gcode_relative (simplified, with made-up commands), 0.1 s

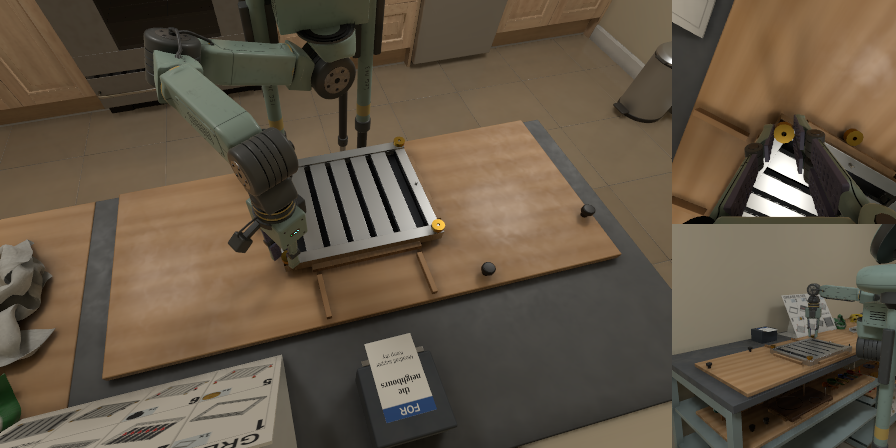R 678 -179 949, 0 0 -100, -86 -51 0, 23. Base. Camera 1026 -164 1556, -54 12 -84, 24 97 -1

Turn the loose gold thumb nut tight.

G91 G1 X-0.1 Y-0.3 Z0.0 A0.1 B0.1 C-11.7 S19.6
